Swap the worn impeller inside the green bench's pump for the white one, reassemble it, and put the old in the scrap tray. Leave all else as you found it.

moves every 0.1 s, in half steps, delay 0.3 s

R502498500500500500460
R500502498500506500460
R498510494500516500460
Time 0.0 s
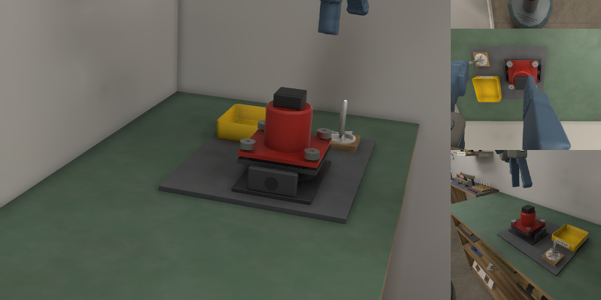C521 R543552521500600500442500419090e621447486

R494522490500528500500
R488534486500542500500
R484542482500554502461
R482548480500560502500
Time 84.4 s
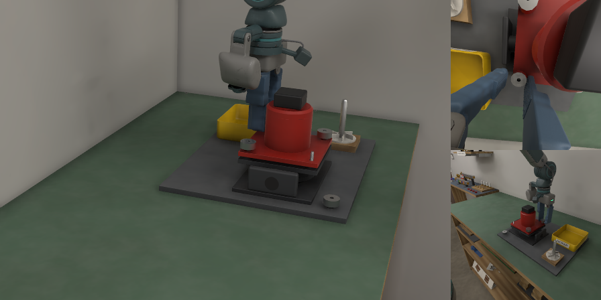C521 R518602545500600500445500416034e585480509

R508496514500606500500
R510498510500598500465
R510498506500562500500
R508496500500516500500
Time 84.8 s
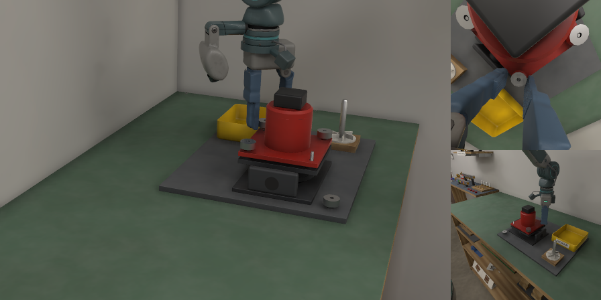C521 R517602548500600500402500480034e585481511

R504496494502460502500
R498496490502416500500
R498496488500396500500
R500496486500392500500
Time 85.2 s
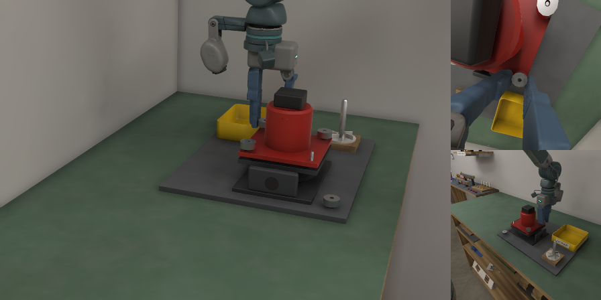C521 R519602550500600500403500525026e586481511

R502496486500392498500
R504496486500394498500
R506496486500394500500
R508498488498402500500
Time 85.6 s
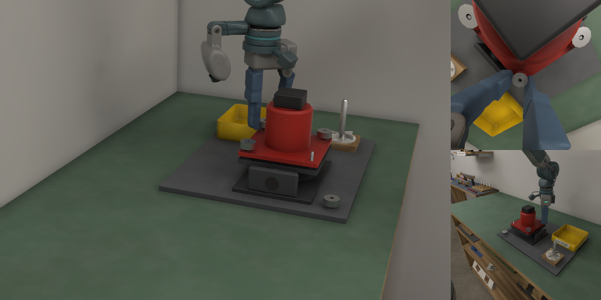C521 R518602548499600501409500459025e585480510

R506494494498438500500
R504490498500476500500
hold
hold
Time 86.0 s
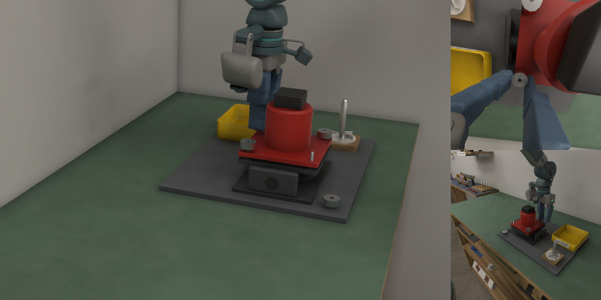C521 R519602545500600500463500407025e586479509

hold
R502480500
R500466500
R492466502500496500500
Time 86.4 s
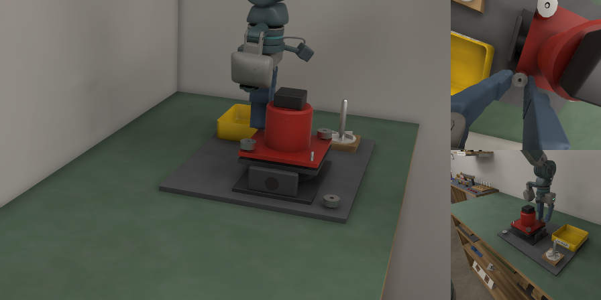C521 R519601545500600500473500404025e586478508

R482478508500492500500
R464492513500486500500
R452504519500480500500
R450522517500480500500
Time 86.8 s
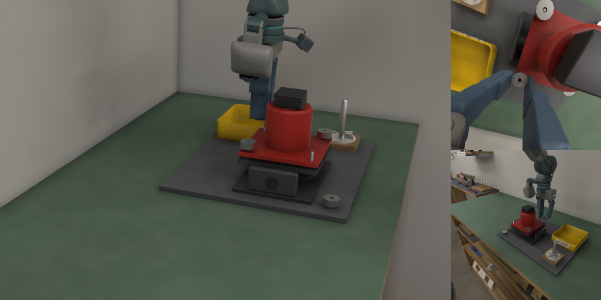C521 R518596545500600500474500403026e587477508

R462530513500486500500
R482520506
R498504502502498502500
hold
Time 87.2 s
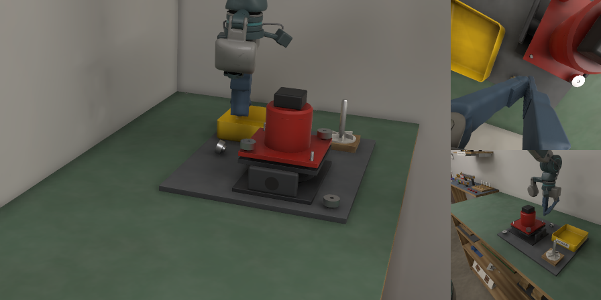C521 R508598549500600500487500401000e582485510

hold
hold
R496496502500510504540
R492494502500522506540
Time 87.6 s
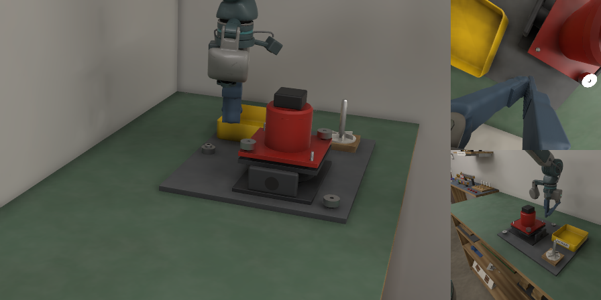C521 R506600549500600500490500401000e580488511

R486490504500536510540
R480490506502548514537
R478490508504554516500
R478490506504556516500
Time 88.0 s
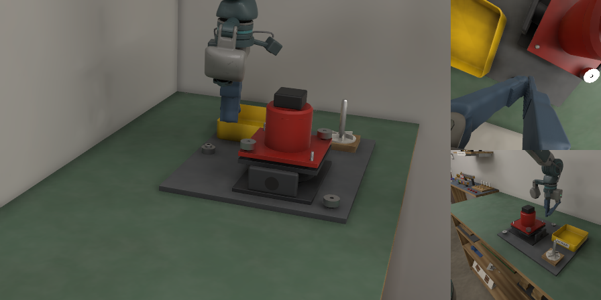C521 R505600550498600500482500402005e580488511

R478488508506556514500
R478488508508556514500
R480490508510556514500
R482488508512556512500
